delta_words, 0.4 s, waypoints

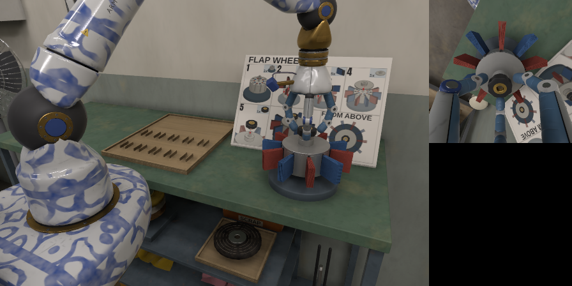R 205 267 623, 2 100 0, 32 0 95, 51, tips 0 -34 146, 29 17 147, -29 17 146. Base. Camera 411, -2 43 90, 100 5 0

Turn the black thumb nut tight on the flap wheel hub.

R down 1 tipnear 1 ccw 54 close 1t500501500i499500500m501500500 B500500500
